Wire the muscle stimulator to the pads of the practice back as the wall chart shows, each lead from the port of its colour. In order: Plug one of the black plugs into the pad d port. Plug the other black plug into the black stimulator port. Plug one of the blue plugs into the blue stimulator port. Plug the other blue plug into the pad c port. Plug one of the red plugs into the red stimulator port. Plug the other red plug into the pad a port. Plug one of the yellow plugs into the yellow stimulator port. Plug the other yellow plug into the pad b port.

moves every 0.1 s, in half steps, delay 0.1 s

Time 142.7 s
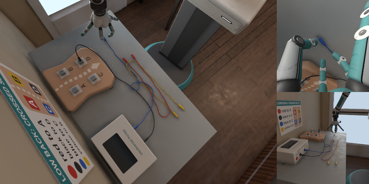C572 R467684394501600499556498417053t500466647i613463629m520528647r479528647l389464631e525538405

R504498499
R506498498
hold
hold
hold
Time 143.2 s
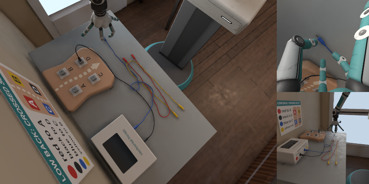C572 R467684394501600499556498417053t500466647i613463629m520528647r479528647l389464631e525538404

R500506500
R500516503
R500530503501498502500
R498536504
R498536501
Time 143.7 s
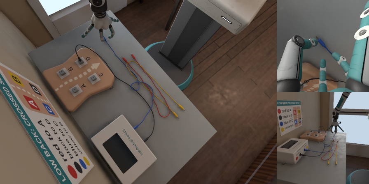C572 R467688394501600499557499418053t500466647i613463629m520528647r479528647l389464631e523541404

R501530502500498500500
R501522502
R501514502
R503510500
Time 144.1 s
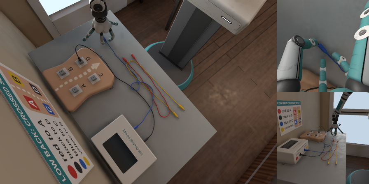C572 R466695394501600499558499418053t500466647i613463629m520528647r479528647l389464631e520547404

R502506499
hold
hold
hold
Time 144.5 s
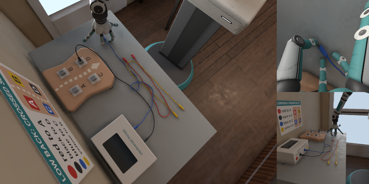C572 R466697394501600499558499418053t500466647i613463629m520528647r479528647l389464631e520548404

R504500502
hold
hold
R503500500
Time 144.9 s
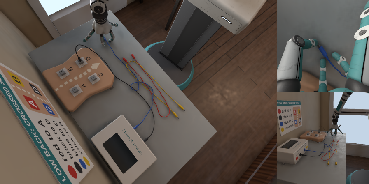C572 R466697394501600499558499418053t500466647i613463629m520528647r479528647l389464631e520548404

hold
hold
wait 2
Rm497495500r504495500l498499498
Rm496494501r505494501
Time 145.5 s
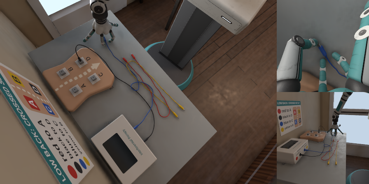C572 R466697394501600499558499418053t500466647i613463629m520528647r479528647l389464631e520548404

Rr505494501
Rm497496501r505494501
Rr505494501
Rr505494500
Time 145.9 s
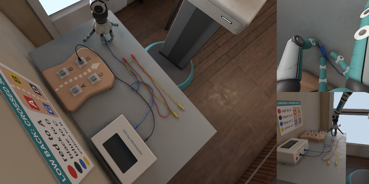C572 R467697394501600499558499418043t500466647i613463629m517523648r484521648l389464630e520548404

Rr505494500
Rr504493500
Rm499499500r504493500
Rr503492500
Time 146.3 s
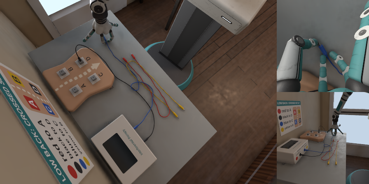C572 R466697394501600499558499418037t500466647i613463629m516521648r489516649l388464630e520548404

R502504503r503492499
Rr503492499
Rr503493499
Rm500499500r505493497
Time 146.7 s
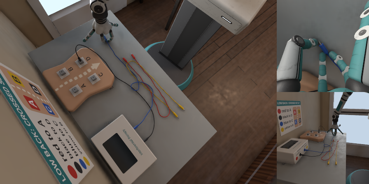C572 R466697394501600499558499418030t500466647i613463629m515521648r493507648l388464630e520548404

Rr507493496
Rr507496495
Rr504502498
Rr499509502
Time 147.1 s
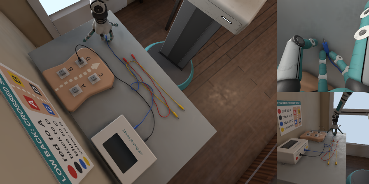C572 R467697394501600499558499418024t500466647i613463629m514521648r500501644l388464630e520548404

Rr498508502
Rr495508503
Rr492508504
R501500502r496503502l499500499
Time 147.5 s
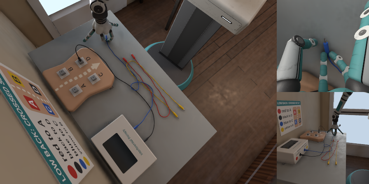C572 R467697394501600499558499418030t500466647i613463629m514521648r497509646l388464630e520548404

R500496500m500500501r502497499l499500500
R499492498m501501500
Rt500499500r503497498
R503492500t500496500m503505499r496505500
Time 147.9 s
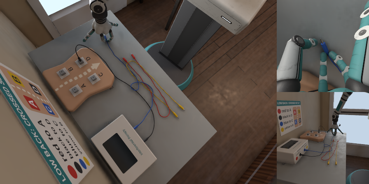C572 R466696394501600499558499418029t500466647i613463629m515521648r496508646l389464631e520548404

R503490500t500492500m505507499r490512501
R503488500500506500500r487516501l499500499
R507490503500520500500t500496500r488515501
R510492503500530500500t500500499r491511501
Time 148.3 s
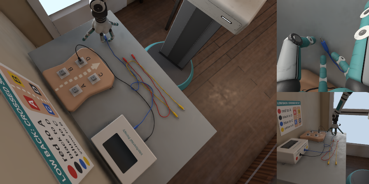C572 R466695394501600499554499416049t500458647i613463629m519527647r487519646l388464630e521546404

R510492503500534500500t500502500r494507500
R510492503500536500500t500502500
R511492505500536500500t500503501
R508494504500528500500t500503500
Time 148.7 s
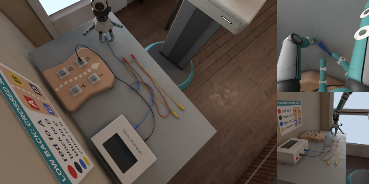C572 R468693395501600499531499405056t500460647i613463629m520528647r480528646l388464629e522544404

R504496502500514500500t500503500
Rt500503500
R503498500t500503500
hold
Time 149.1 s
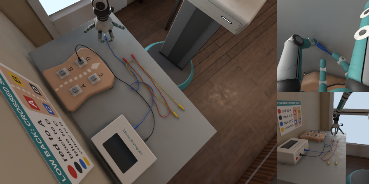C572 R469693395501600499521499402054t500464647i613463629m520528647r480528646l388464629e522544404

R503500500500498500500t500502500m500499500r501499500
R501502502501492502500t500503499m498497499r501498500
R501504502501486502500t500501500m500499500r500500501
R501504502500484500500t500501500r500499500
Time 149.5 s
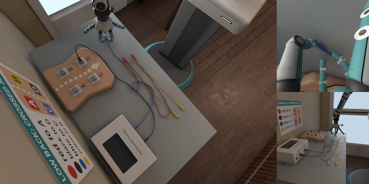C572 R469693395500600500525500403050t500467646i613463629m519526647r480527646l388464629e522544404

R500502500498484501500
R498502501498486501500
R500502500500488500500
hold
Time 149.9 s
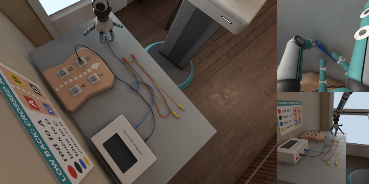C572 R469695395500600499536499407050t500467647i613463629m519527647r480527646l388464629e521545404

hold
R501498502
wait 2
R501502502500498500500
R502506503
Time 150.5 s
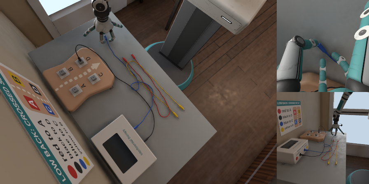C572 R468695395500600499538499407050t500467647i613463629m519527647r480527646l388464629e521545404

R502506503500498500500
R503506500
R503504500
R503504500
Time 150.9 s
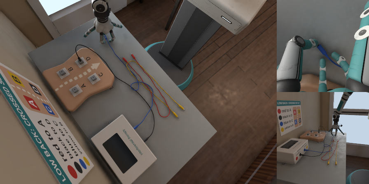C572 R468697396501600499539499408050t500467647i613463629m519527647r480527646l388464629e520546404

hold
hold
hold
hold
Rt500499500
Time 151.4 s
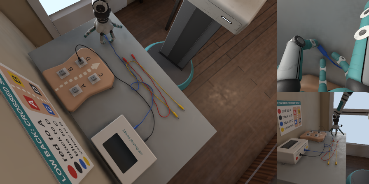C572 R468697396500600499539499408050t500467646i613463629m519527647r480527646l388464629e520547404

hold
Rm495494501r505494501
hold
Rm495494501r505494501
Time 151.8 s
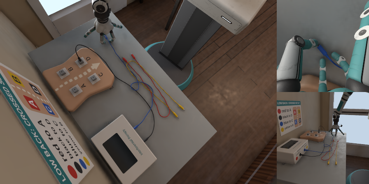C572 R468697396500600499539499408049t500467646i613463629m519526647r481526647l388464629e520547404

Rm496494501r505494501
Rm496493500r505494500
Rm496493500r505494500
Rm496493500r504493500
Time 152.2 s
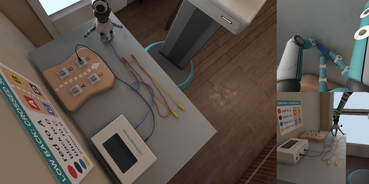C572 R469697396501600499539499408037t500466646i613463629m514519649r487519648l388464629e520547404

Rm496493500r504493500
Rm495494499r504493499
Rm495494499r505493498
Rm494494499r507492497
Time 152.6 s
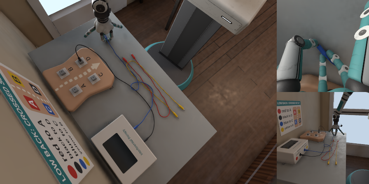C572 R469697396501600499539499408027t500466646i613463629m510512649r491511649l388464629e520547404

Rm494495499r508492496
Rm492493497r509492495
Rt500501500m490491493r504496497
Rm491493494r502500499
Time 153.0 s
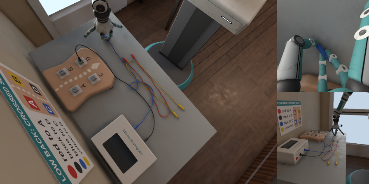C572 R469697396501600499539499408019t500466647i613463629m507508649r495505647l388464629e520547404

Rm496498497r501502500
Rm499500498
Rm499501499r502503500
Rm499500499
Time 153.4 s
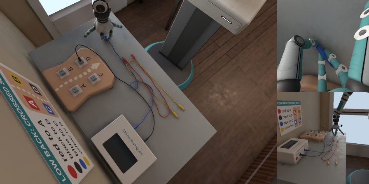C572 R468697396500600499539499408017t500466646i613463629m506506648r493504647l388464629e520547404

hold
hold
R503500500497500500500
R501498502493502500500
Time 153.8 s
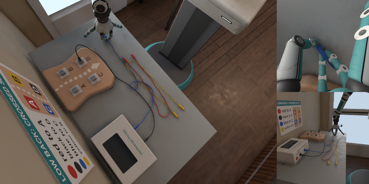C572 R468697396500600500539499408019t500466646i613463629m507507648r493506647l388464629e520547404

R501498502492502499500
R501498502492500496500
R501498502493500497500
R501500502494500499500
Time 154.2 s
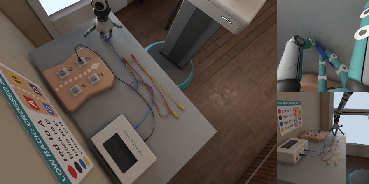C572 R468697396502600495538495408019t500466646i613463629m507508648r493506647l388464629e520547406

hold
R503500500
hold
hold
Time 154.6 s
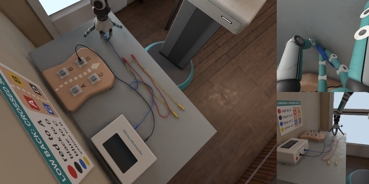C572 R468696396502600493538493408019t500467646i613463629m507508648r493506647l388464629e520547407

R503498500508500501500
R501498502518500504500
R500496500526500508500
R501496502528500512500
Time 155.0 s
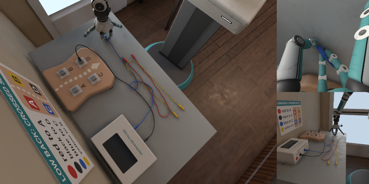C572 R468697396501600500538499408019t500467647i613463629m507508648r493506647l388464629e520547405

R503496500529500513500
R503496500532500514500
R502496499534500513500
R502498499535500514500
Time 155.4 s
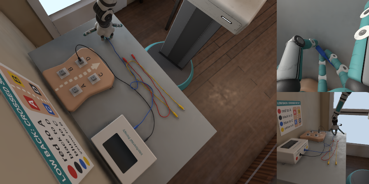C572 R468696397492597522537523410019t500467647i613463629m507508648r493506647l388464629e522546396

R502498499533500515500
R500498497532500514500
R503498498532500514500
R502498496532500514500
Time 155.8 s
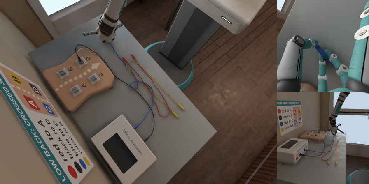C572 R468696398482588545534548419019t500467647i613463629m507508648r493506647l388464629e523551387

R504500495532500514500
R504500495531500512500
R503500498520500508500
hold
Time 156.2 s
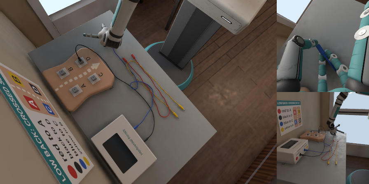C572 R468695397474572564528569433019t500467647i613463629m507508648r493506647l388464629e524558378

R502498503501500502500
R501498502
hold
hold
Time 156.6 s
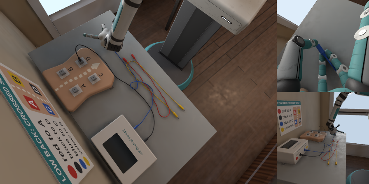C572 R468695397473570566527572436019t500467647i613463629m507508648r493506647l388464629e525560377

hold
hold
R500498503
hold
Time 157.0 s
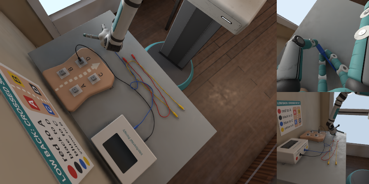C572 R468695397473570566527572436019t500467647i613463629m507508648r493506647l388464629e525560377

R501500502
hold
hold
hold
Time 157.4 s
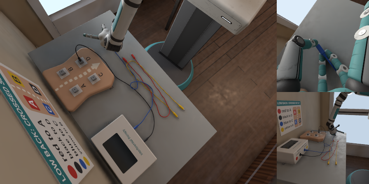C572 R468696397473570566527572436019t500467647i613463629m507508648r493506647l388464629e524560377

Rt500503500m499500499
Rt500512502m498499499
Rt500512501
Rt500514500
hold
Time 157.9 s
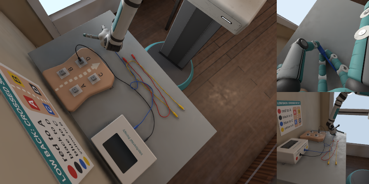C572 R468696397473570566527572436013t500475648i613463629m507508648r494506647l388464629e524560377

Rt500508498
Rt500508497
Rt500508496
Rt500507495m496496497r503499499
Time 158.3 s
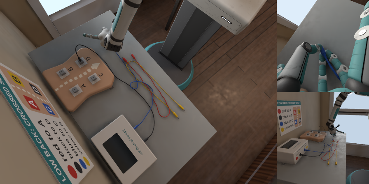C572 R468696397473570566527572436009t500484647i613463629m507509648r493507647l388464629e524560377

Rm494493495r505498498
Rt500503496m492490493r506496497
Rt500499499m490488491r507494496
Rt500497501m490487490
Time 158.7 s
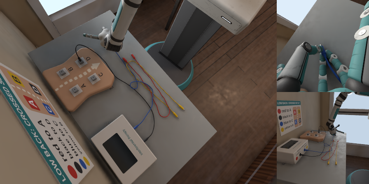C572 R468696397473570566527572436007t500487645i613463629m507509648r494508647l388464629e524560377

Rt500497503m489488490r504498498
hold
Rt500504500m499502500r501502500
Rt500509498
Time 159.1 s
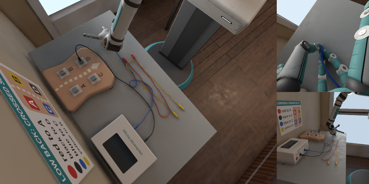C572 R468696397473570566527572436007t500480648i613463629m505504645r493504647l388464629e524560377

Rt500512496m500503502
Rt500512494
Rt500507496r502499499
R501496502t500500499m499498498r500498499
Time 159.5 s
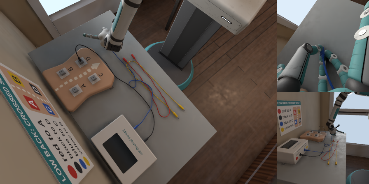C572 R468696397473570566527572436008t500487647i613463629m507509648r493509648l388464629e524560377

R501494502t500496501m500498498r500498499
R501492502t500497501
R503488500t500499501
R503480500
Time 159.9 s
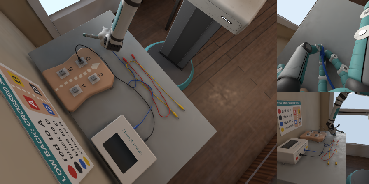C572 R468695397473570566527572436010t500484647i613463629m507508647r492509648l388464629e525559377

R501474502m499499500
R501472502
R501474502r501499500
R501482502m498499499r501498500
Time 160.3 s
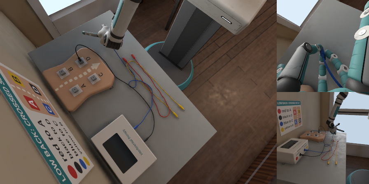C572 R468690397473570566527572436010t500484648i613463629m507508647r492509648l388464629e526555377

Rm498498499
Rm498498498r501498499
hold
hold
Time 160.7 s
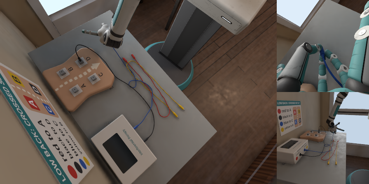C572 R468688397473570566527572436009t500483648i613463629m507508647r492508649l388464629e526554378

hold
Rr502498499
hold
Rt500501499r502498498
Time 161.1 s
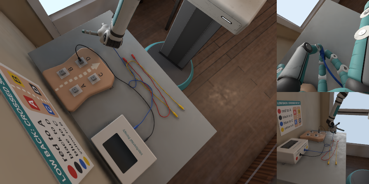C572 R468688397473570566527572436009t500483648i613463629m507507647r492508648l388464629e526554378

Rm498498499
Rr502499498
hold
Rt500502500
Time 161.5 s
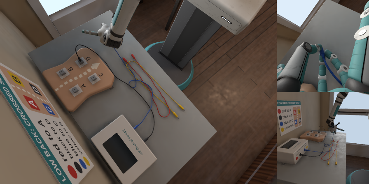C572 R468688397473570566527572436009t500483648i613463629m507507647r492508647l388464629e526554378

hold
hold
Rt500502499
hold
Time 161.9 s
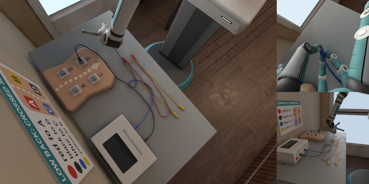C572 R468688397473570566527572436009t500484648i613463629m507507647r492508647l388464629e526554378

Rr502498499
Rm498498498
hold
Rr502498499
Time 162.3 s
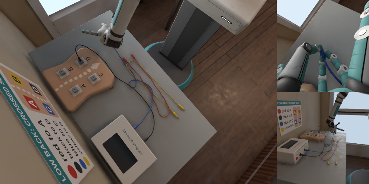C572 R468688397473570566527572436008t500484648i613463629m506507647r492508648l388464629e526554378

hold
hold
hold
Rr502498499
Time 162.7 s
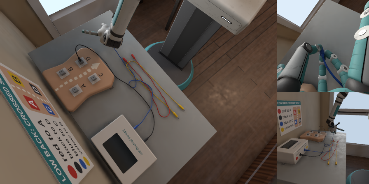C572 R468688397473570566527572436009t500484648i613463629m507507646r492508648l388464629e526554378

hold
Rt500502499
hold
hold
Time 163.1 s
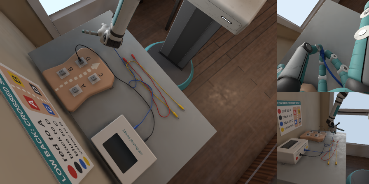C572 R468688397473570566527572436009t500484648i613463629m507507646r492508648l388464629e526554378

hold
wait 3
Rm497498499r503498499
hold
hold
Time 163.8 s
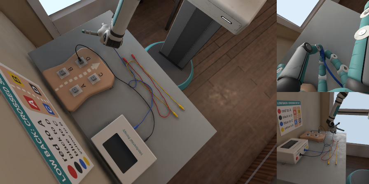C572 R468688397473570566527572436009t500484648i613463629m507507646r492508648l388464629e526554378

hold
hold
hold
Rr502498498
